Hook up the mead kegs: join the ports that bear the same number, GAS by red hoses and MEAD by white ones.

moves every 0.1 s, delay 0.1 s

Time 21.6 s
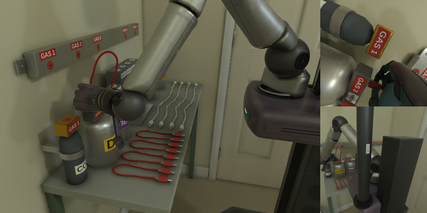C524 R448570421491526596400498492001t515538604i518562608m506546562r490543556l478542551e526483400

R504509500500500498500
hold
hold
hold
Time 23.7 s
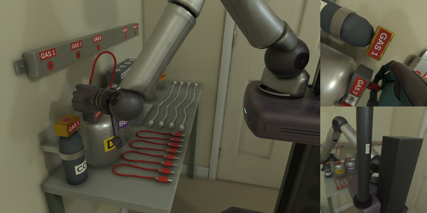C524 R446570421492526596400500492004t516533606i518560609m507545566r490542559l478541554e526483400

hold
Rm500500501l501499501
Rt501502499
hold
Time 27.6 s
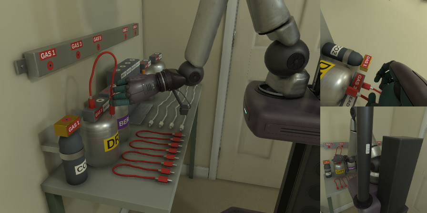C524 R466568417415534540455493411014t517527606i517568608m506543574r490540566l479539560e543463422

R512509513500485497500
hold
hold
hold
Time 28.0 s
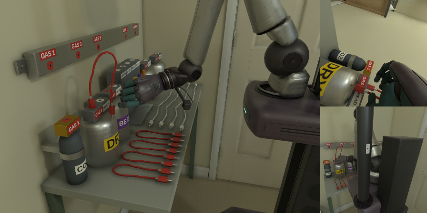C524 R469571421411537527469494405014t517527606i517568608m506543574r490540566l479539560e542465430

hold
hold
R495505502t500497500i500502499
R488510504501499501500
R481515505
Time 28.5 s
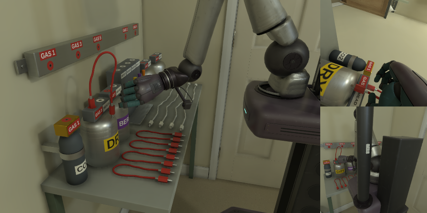C524 R469571421411537526470494405015t517526606i517569608m506543574r490540566l479539560e542465430

R478516506502498501500
R479514506
R481510506
R485507505
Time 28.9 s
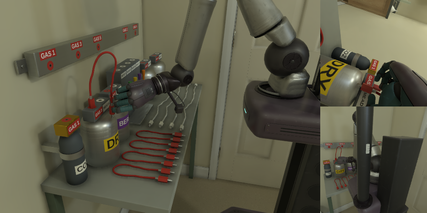C524 R462576422410536525471496404018t517524606i517570607m506543574r490540566l479539560e535470431

R489505504
R493502503
R497501502
hold
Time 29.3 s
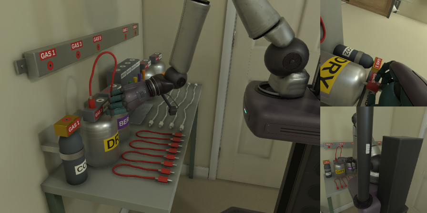C524 R458578424410536525472496404018t517524606i517570607m506543574r490540566l479539560e532472432

hold
hold
Rt501505500i501496500
hold
R501500500501501501500i500496500
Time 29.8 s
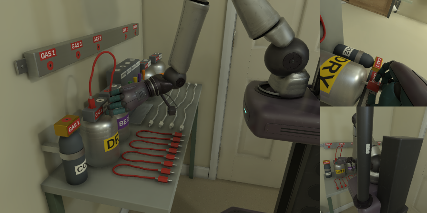C524 R458578424410536525472496404017t517525606i517569607m506543574r490540566l479539560e532473432

Ri500496500
Rt500501500i500496500
R501500500500500500500t500502500i501496500
Rt500503500i501496500
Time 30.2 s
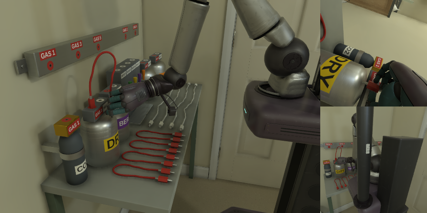C524 R458578424410535526471496404010t518529606i518564607m506543573r490540566l479539560e532473432

Rt500503500i500495500
R501498501t500503500i499501500
R502496501t500501499i500498499
R506488500t500504497i501494497m500500498r500500497l500501498
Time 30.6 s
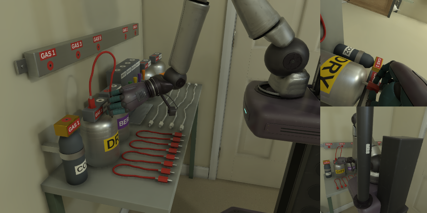C524 R458578424410535526471496404006t517531607i518562608m506543573r490540566l479539560e532473432

R510482498m500500497l501500497
R511478498t501505498i501494497m501500497r500500497l501500497
R511480498t501502499i501497499m501500497r500500497l501500497
R507486499m500500497r500500497
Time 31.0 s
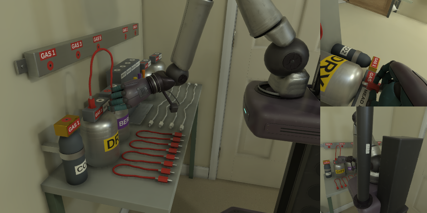C524 R460574423410535526471496404004t517532605i518560607m506543571r490540563l479539557e536469431

Ri500498499m500500497r500500497l500500498
Rm500500497r500500497l500500498
Rt499504499i500495499m500500497l500500498
Rm500500497r500501497l500501498
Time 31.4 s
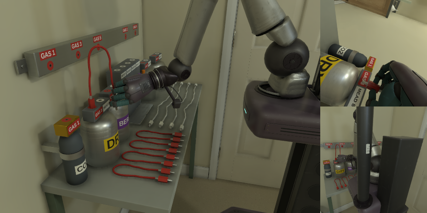C524 R461571423410535526471496404004t518533606i518560607m507543567r491540560l479539554e539467430

hold
Rt501504498i501495498m500501498l500501499
Rr499501499l500501499
hold
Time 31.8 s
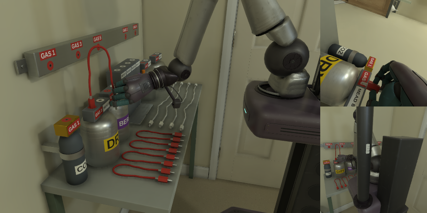C524 R461571423410535526471496404004t517532607i518560608m507544564r491541557l479540552e540467430

hold
Rm500501500r500502499l500501499
R501498501502498501500t500508496i501493497r500501500l500501500
R501495502506495503500t501510495i502491495
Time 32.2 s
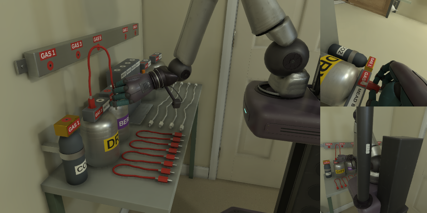C524 R461571423410535526471496404005t518532606i518560608m507545563r490543556l478542551e540467430

R500492504511491504500
R500490506515487506500t501511495i502490495
R500489507518485507500i501490496r500501499
R500488508519483507500
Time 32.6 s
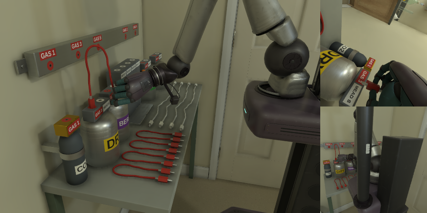C524 R461569424406529521480507402004t517533606i519559607m507545563r490543556l478542551e541466431

R500488508519483507500
R499487508520483507500
R499488508520483508500
R499488508520483508500
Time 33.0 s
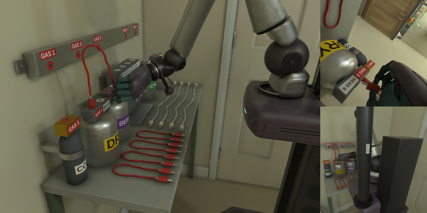C524 R460565425402519508497526404004t517533606i518559608m507545563r490543556l478542551e543464431

R500488508520483507500
R500487508520483507500
R500487508520483507500
R499488508520483508500
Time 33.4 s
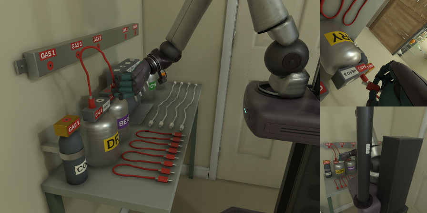C524 R460561427401511493511547412004t517533606i518559608m507545563r490543556l478542551e545463431

R499488508520483508500
R499488508519483508500
R500487507519483507500
R499487508520483507500
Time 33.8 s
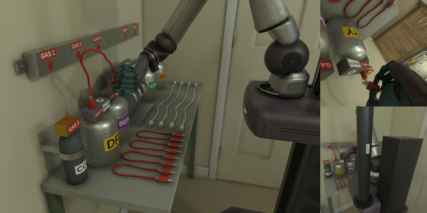C524 R459557429403506477521565427004t517533606i518559608m507545563r490543556l478542551e547462430

R499487508520483507500
R499488508520483507500
R499488508520483508500
R499488508520483508500
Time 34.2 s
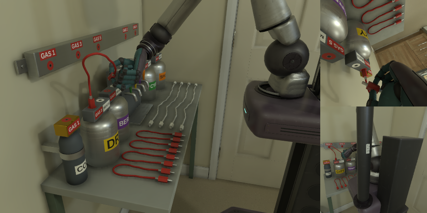C524 R459554430408507461528580447004t517533606i518559608m507545563r490543556l478542551e549461429

R500487508520483508500
R499487508520483507500
R500487508520483507500
R499487508520483507500
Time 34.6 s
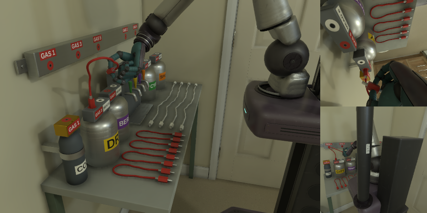C524 R459550432416510447529591471004t517533606i518559608m507545563r490543556l478542551e550460428

R499487508520483508500
R499488508520483508500
R499488507520483508500
R499488508520483507500
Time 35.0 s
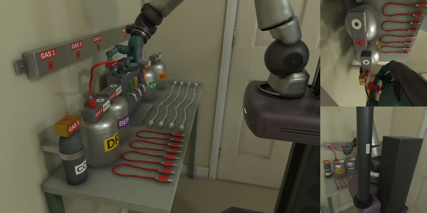C524 R459547434426516435524597497004t517533606i518559608m507545563r490543556l478542551e552459427

R499487508519483507500
R499487508519483507500
R500488507517485507500
R500490506514488506500
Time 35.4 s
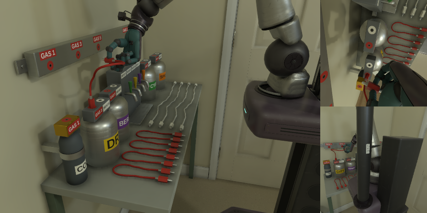C524 R458543436437526427516597521004t517533606i518559608m507545563r490543556l478542551e554458426

R500493504510492504500
R501496503506495502500
R501498501
R501499501
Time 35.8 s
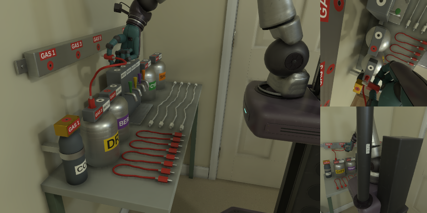C524 R458542437443532425510594532004t517533606i518559608m507545563r490543556l478542551e555457425

hold
hold
R494500502
R486500504500499500500
R477500506500498499500
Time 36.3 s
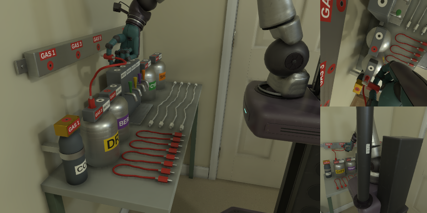C524 R457542437443532424509594533004t517533606i518559608m507545563r490543556l478542551e555457425

R471500508499498499500
R468500508499498498500t502511494
R468499508499498499500t502513493i502490495
R472499507t502512493
